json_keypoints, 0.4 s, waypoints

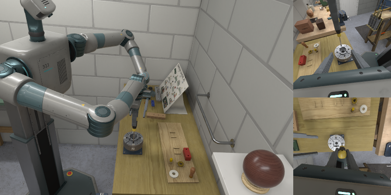R 503 147 250, 0 0 -100, 22 -98 0, 31. L 467 277 198, 18 -77 -61, -98 -22 0, 75. Camera 843 -751 1043, -25 80 -54, 93 35 8
{"right": {"points": [502.4, 146.6, 370.4, 497.3, 171.6, 250.5, 508.4, 121.9, 250.4]}, "left": {"points": [446.0, 369.4, 271.5, 420.9, 266.6, 197.7, 513.2, 287.6, 197.8]}}

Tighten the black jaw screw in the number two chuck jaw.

{"right": {"points": [503.1, 147.6, 372.4, 511.7, 165.7, 252.3, 493.9, 128.5, 252.5]}, "left": {"points": [446.1, 369.6, 271.6, 420.9, 266.8, 197.8, 513.3, 287.8, 197.8]}}
